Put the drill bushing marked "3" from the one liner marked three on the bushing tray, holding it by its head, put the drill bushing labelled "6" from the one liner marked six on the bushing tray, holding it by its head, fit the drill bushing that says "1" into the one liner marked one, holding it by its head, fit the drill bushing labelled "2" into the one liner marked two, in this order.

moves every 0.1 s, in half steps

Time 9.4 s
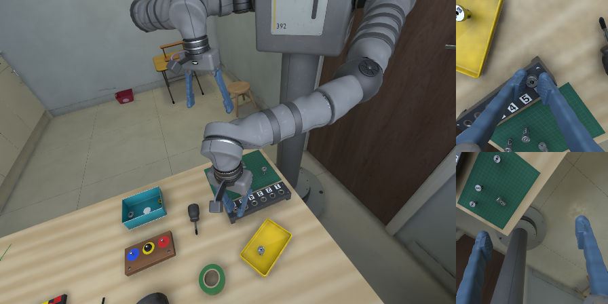C543 R474584391500600500409500541124e425527458 L488632329500600500411500545017e564560361

L500476500
L500460500
L503452497
L519454482
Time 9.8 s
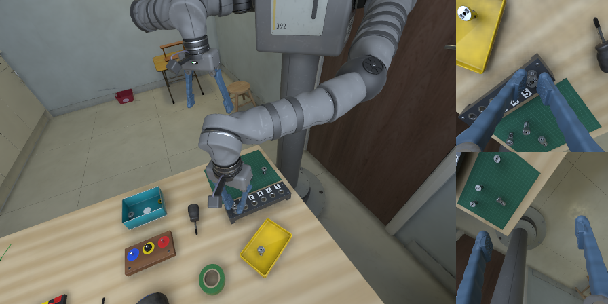C543 R474584391500600500409500541124e425527458 L488627329500600500411500545017e565558360

L542464465e540482470
L569480444
L587496431
L592512427
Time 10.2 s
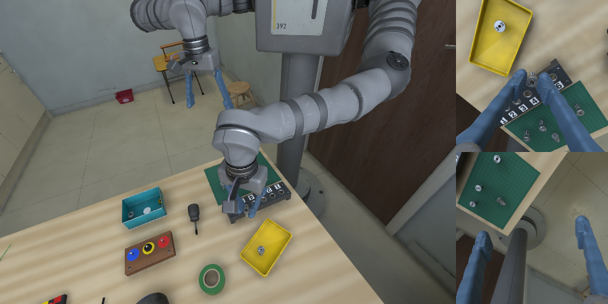C543 R474584391500600500409500541124e425527458 L498622320500600500411500545017e574556354

L587526431
L563534451
L536538471
L515528488
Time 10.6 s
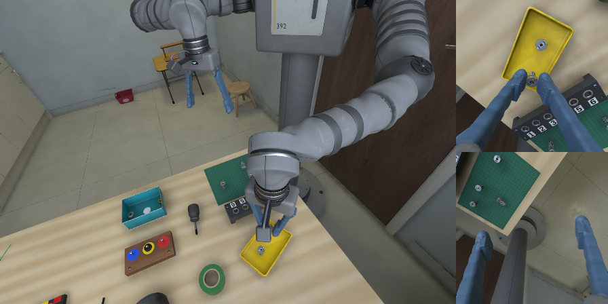C543 R474584391500600500409500541124e425527458 L510628311500600500411500545017e582558352

hold
hold
hold
L500512500
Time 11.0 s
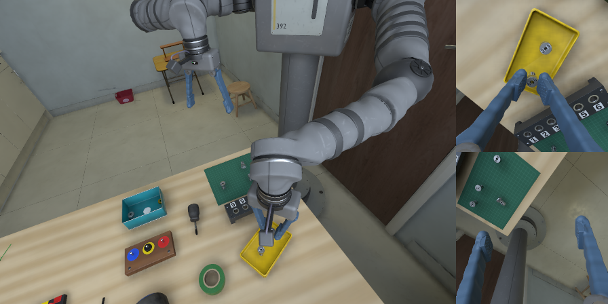C543 R474584391500600500409500541124e425527458 L511629310500600500411500545017e583559352

L500524500
L500530500
L500524500500500500510
L500514500
